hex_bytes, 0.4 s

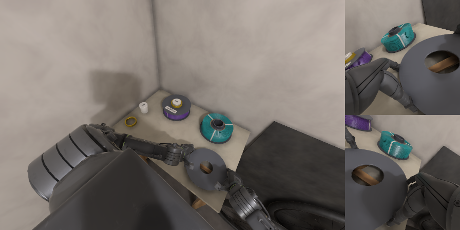R 243 653 151, -17 98 13, 57 -1 82, 61, tips 12 -11 103, 12 89 103, 5 37 63, -8 34 56, -18 33 50. L 91 653 259, 19 97 -12, -50 -1 -86, 81, tips 11 11 103, 20 -90 104, 5 -89 105, -8 -34 56, -18 -33 50. Base. Camera 669, 0 76 65, 100 0 0

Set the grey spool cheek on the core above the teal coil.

81D80B79C80080080072A82B8227FD7FB7AC8158008008008008008008008008008187F37A78008008001898137EB7FF80A80F801800800800800800800800800800800800800
